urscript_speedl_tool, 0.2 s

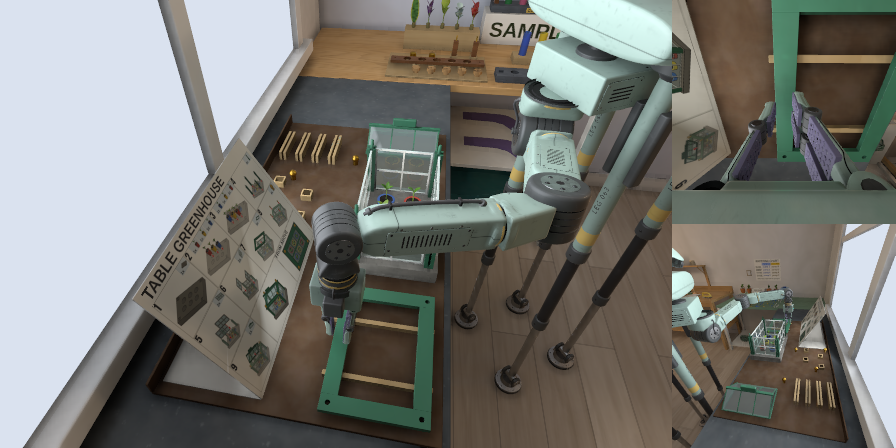R -11 675 429, 0 100 0, 98 0 -19, 20. Base. Camera 750, -2 69 72, 100 2 0

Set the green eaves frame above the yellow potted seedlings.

speedl(in_tool([-0.006, 0.005, 0.055, 0.00, 0.00, 0.00]), a=5)
rq_move(153)
set_base([0.000, 0.000, 0.00])
